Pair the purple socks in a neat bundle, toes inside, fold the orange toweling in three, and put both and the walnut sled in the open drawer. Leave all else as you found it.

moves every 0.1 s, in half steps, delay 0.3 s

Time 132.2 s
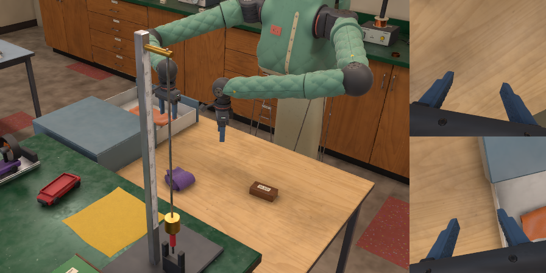C531 R467730672500600500423499564070e441683793 L525737643500600500503500600080e642649601

R519516410500504500508 L554508423500536500504
R518514411498504501500 L554508426500536500500e548500499
R517514410498504501508 L554510426499536498500
R515514411498506501500e545502405 L554514426499528498500
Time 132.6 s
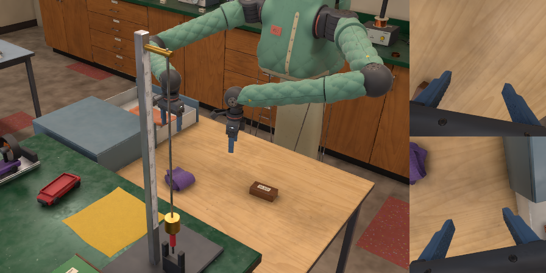C531 R471733652500600501425499567086e447685773 L537739626500600500530500595087e658649600

R516514412498506501508 L556522425500516500500
R516516412498504501500 L557528423498508501500
R516516415498504501508 L557532423e537516504
R514514413498504501500 L557534423e529514504
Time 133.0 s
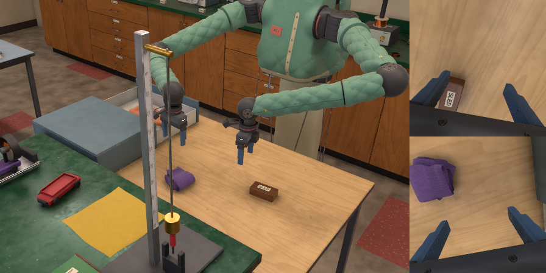C531 R475738629500600501429499570102e456686754 L550744606500600500552500585087e671649600

R513514419498504501500 L553532428e522518504
R509508448 L535520455e508512502
Le490512499
hold
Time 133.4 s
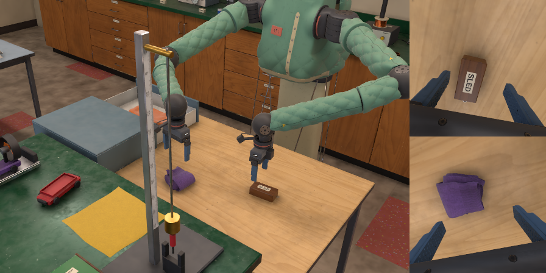C531 R478741612500600501430499572110e467685736 L561751590500600500554500584087e681651602

hold
hold
hold
hold
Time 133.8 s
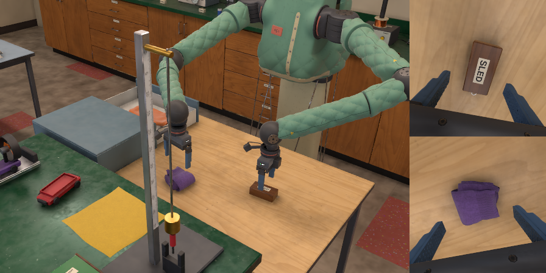C531 R478742607499600500431499572110e468685735 L563753587500600499553501585087e682652602

L498498501
hold
hold
hold
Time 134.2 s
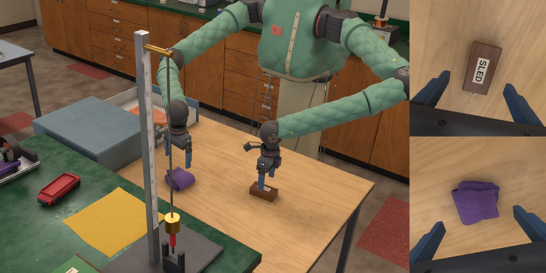C531 R479742607499600500431499572110e468685734 L564753587500600499553501585087e682652602

hold
R503534505499502498500 L500506507506500508500
R504568507 L498518511511502517500
R503572505 L498526511511502517500
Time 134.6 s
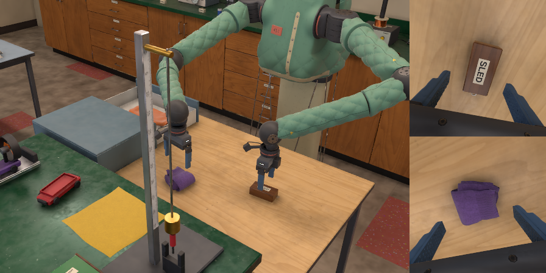C531 R478742607499600500431499572110e468685735 L563753587500600499553501585087e682652602

R501550502 L497524509508502512500
R498548504e524518482 L498526508504502507500
R499548506e524518482 L499528506e479518497
R501544504e527520479 L499530503e474516498
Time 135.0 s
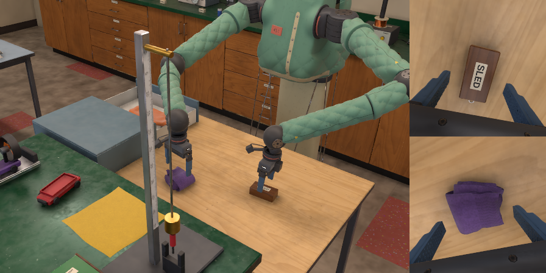C531 R479756608500600500431500573110e471692735 L563758588490599507554500584087e686656603

R502542503499500498479e528520477 L499526503500500500480
R501524502e524514479 L501518504
R499502503500500500460 L501506502500500500460
R499494503500500500468 L501498502500500500478
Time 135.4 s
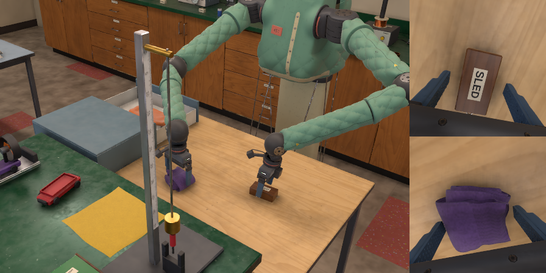C531 R479766608500600500431500573110e473696735 L563764589489599508555500584087e684659603

R499494503498500501490 L501498504500500500470
R501494502498500501490 L499500503
R501494502500500500490 L499502503500500500490
R499496503500500500490 L499502503500500500490
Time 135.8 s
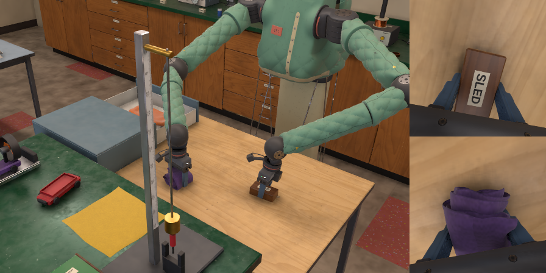C531 R479768608501600500431500573068e473696735 L563766589488599508555500584052e684659603

R499496503 L499504503500500500490
R499496503500500500490
R501496502500500500490
R501498502500500500490
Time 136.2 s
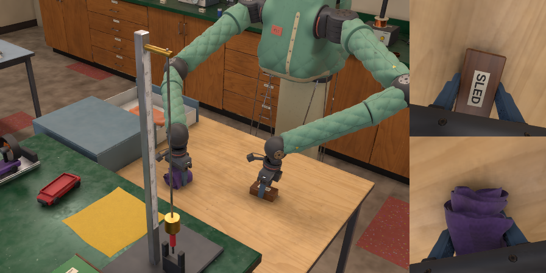C531 R479767608500600500431500573058e473696735 L563766589488599508555500584052e684660603

R499498503500500500490
R499496503500500500490
R499496503500500500490
R501498502500500500490
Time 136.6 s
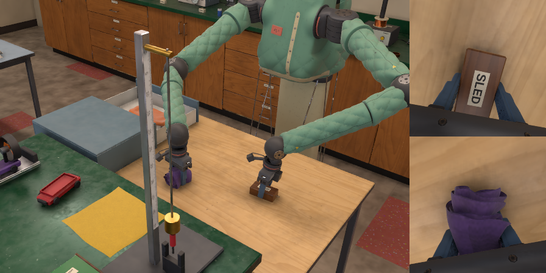C531 R479768608500600500431500573045e473696734 L563766589488599508555500584052e684660603

R499498503500500500490
hold
R499498503500500500496
hold
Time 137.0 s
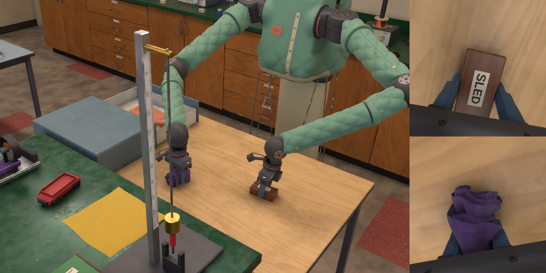C531 R479767608500600500431500573028e474696734 L563766589488599508555500584052e684660603

hold
R500460507 L494466509
R500424514 L487432516
R498412530 L477416527500496500500e484472494
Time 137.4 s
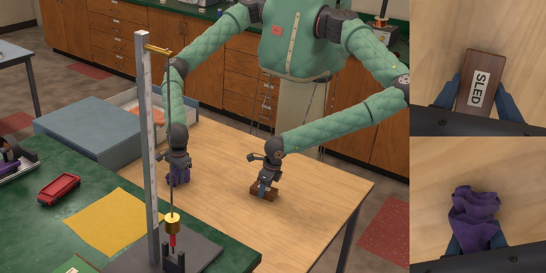C531 R479767608500600500431500573026e474696734 L563766589488599508555500584052e684660603

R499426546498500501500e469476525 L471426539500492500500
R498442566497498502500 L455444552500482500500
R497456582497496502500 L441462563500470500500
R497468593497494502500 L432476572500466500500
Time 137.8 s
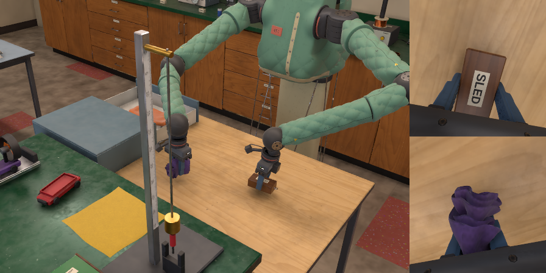C531 R479754612500600500431500573026e466691741 L559754593488599508553500585052e684654602

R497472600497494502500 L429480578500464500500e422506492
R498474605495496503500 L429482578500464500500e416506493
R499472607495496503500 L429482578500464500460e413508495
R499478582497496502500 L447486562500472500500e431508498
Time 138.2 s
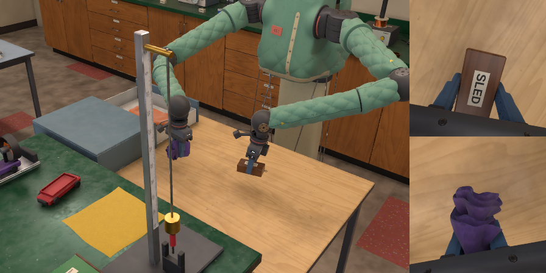C531 R478744632497600496428500570026e455690759 L544746608487599504530500595041e673653601

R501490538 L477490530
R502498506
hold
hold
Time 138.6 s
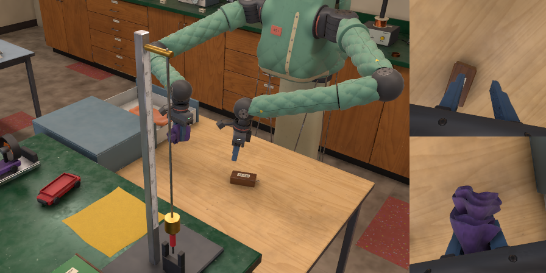C531 R478740648495600492427501568026e448689774 L534744621486599501511500599027e662653600

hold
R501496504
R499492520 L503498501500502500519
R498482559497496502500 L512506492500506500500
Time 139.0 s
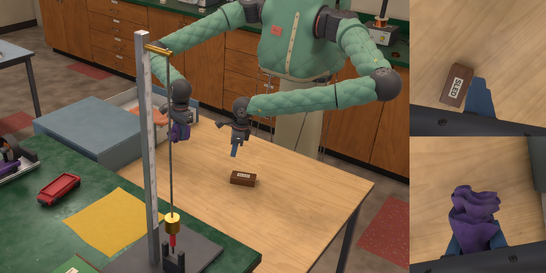C531 R478740648495600493427501568026e448689774 L534744620486599502511500599000e661653600

R496474592496494505500 L521512484500508500538
R497472603496494505500 L522514483500510500500
R494474603495494503500 L521516481499510498519
R482476596495494503500e479482588 L521516481499510498500
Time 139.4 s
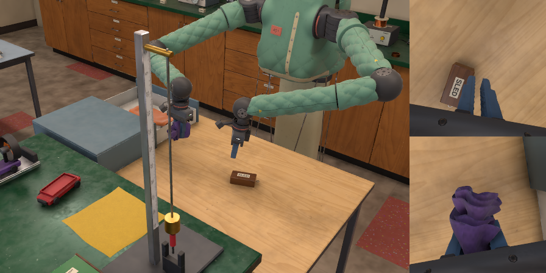C531 R478738656494599492426501567026e445688785 L535745619486599502514500599030e664654600

R471480589498496504500e483480586 L520514479498510501519
R458484585e486478584 L522516478498510501500
R448488578500498500500e491480580 L521518481500508500512
R433492573e494478581 L519522485500506500500
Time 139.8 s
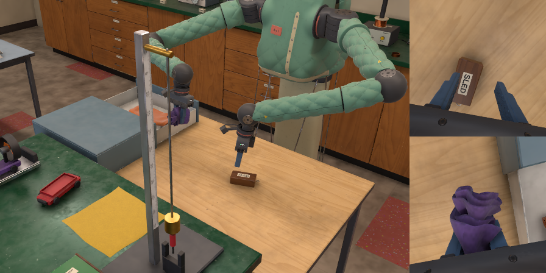C531 R476733677490599488423500564026e440684806 L540749614487599503522500598068e668655600

R427496568e497480574 L513528491500506500500
R420498568e499480575 L508540494
R419498566e502480568 L502546499
R416496565e504476567 L501548502
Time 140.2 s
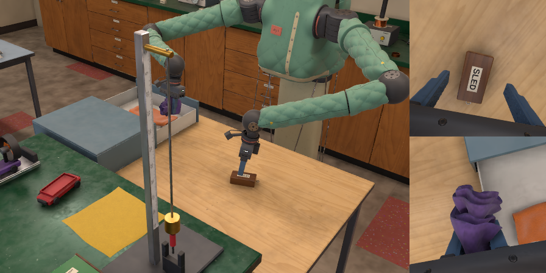C531 R463731694490599487422500563026e439678826 L544754610487599504527500596088e671657601

R418498564e506478559 L504542502500500500478
R418496564e507480558 L503522501
R420496563e508484552 L503504501500500500460
R422496564e508482545 L503500501500500500473
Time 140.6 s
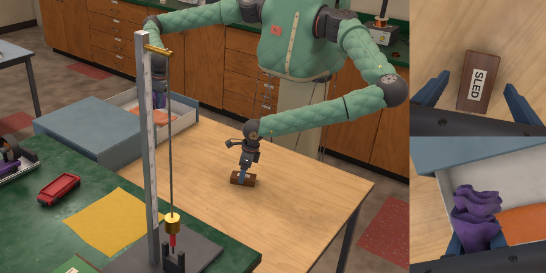C531 R445731708490599488422500563026e440673843 L544764610487599504528500596088e669662601

R421498565e508480540 L503502501500500500490
R418496564 L503504501500500500490
R423500558 L503504501500500500490
R431512551 L503506501
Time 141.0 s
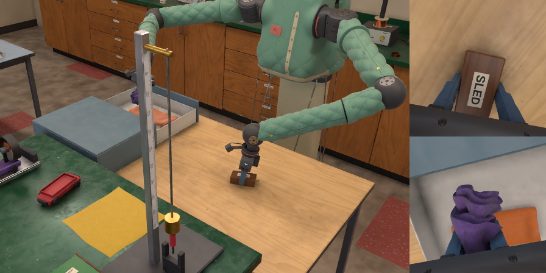C531 R427731722490599488422500563026e443667857 L544766610487599504528500596052e668662601

R445528539
R466550520
R480570506
R491584497
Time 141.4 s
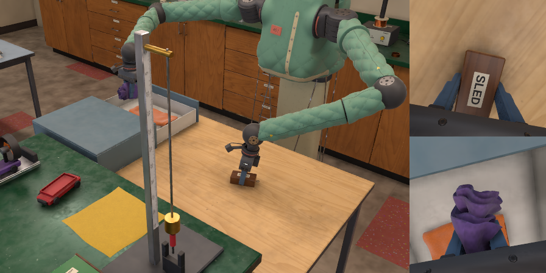C531 R411734735491599487422501563026e445664864 L544766610487599504528500596051e668662601

R496584493e495534467
R496572491e495530467
R497556492
R501546494
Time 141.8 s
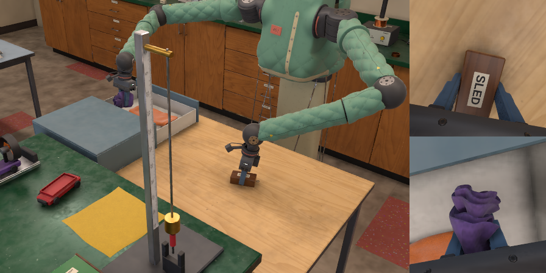C531 R406751736491599488422501563026e445670861 L544766610487599504528500596051e668662601

R501530497
hold
R503500501
hold
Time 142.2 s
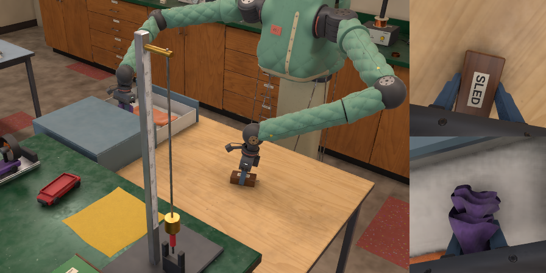C531 R405763734490599488422500563026e445674858 L544766610487599504528500596051e668662601

hold
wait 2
R502498499500500500525 L499470506
R502496499500500500540 L493436512e488476496
R503494501500500500540 L483418521498498501500e482468495
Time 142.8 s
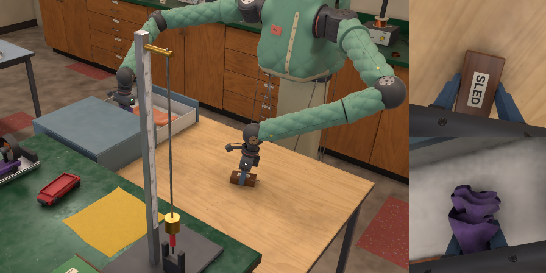C531 R405764734490599488422500563026e445674858 L544766610487599504528500596051e668662601

R504492502500500500540 L473424532500492500500e471474496
R504492502500500500531 L459444547500480500500e452486496
R503488501 L447462557500470500500e431496498
R505462504 L438472565500466500500e421504500
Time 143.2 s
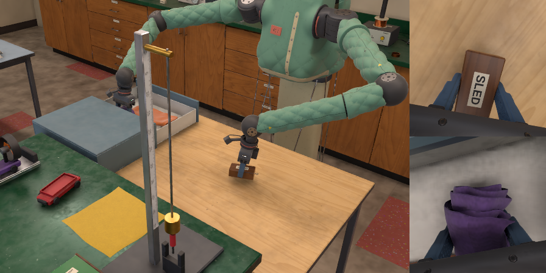C531 R405764734490599488422500563084e445674859 L541754613487599503527500596051e667656600

R507428507 L431474573500464500500e413508503
R514412517 L433478576500464500500e408510506
R521410524 L434478575501466502500e407506509
R529406533 L433476576499466503500e401506513
